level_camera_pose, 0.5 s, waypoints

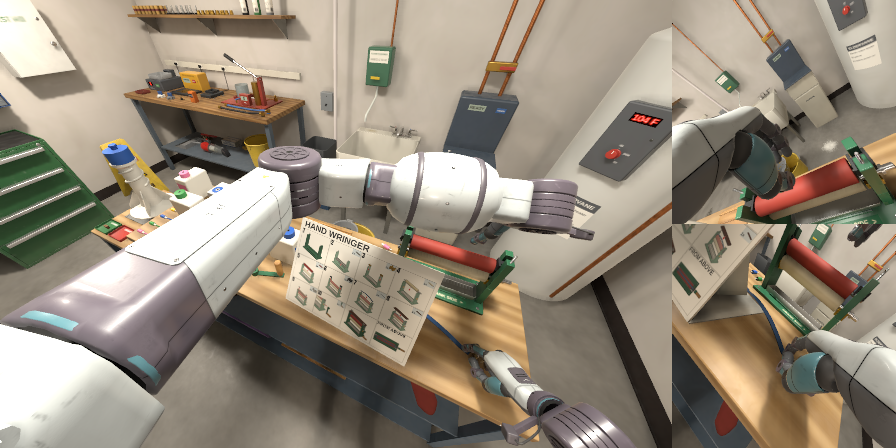R 390 715 143, 0 100 3, 9 -3 99, 0, tips 45 96 117, 40 136 149, 7 50 81. L 390 450 437, -6 99 16, -28 13 -95, 25, tips 21 -35 153, 34 -81 155, 9 -81 155. Base. Camera 727, 0 69 72, 100 0 0
R597679286500600503509497599000t500500500i500500500m500500500 L598612359494599516472513405025t500500500i500500500m500500500 B500500500

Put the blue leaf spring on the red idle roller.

R600680291i500499501 L598612359494599516471513405026
